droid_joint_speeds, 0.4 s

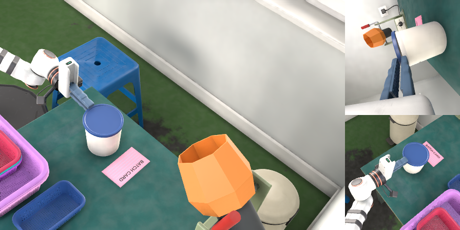R joints -2 20 63 -91 -39 36, 475 -437 112, 70 -71 -13, -9 10 -99, 8. Torso joints 817. Camera 565 -1288 1059, 12 66 -74, 99 -4 13

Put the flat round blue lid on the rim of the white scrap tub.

[0.03, 0.00, -0.13, -0.24, -0.04, 0.22, 1.00, 0.000]
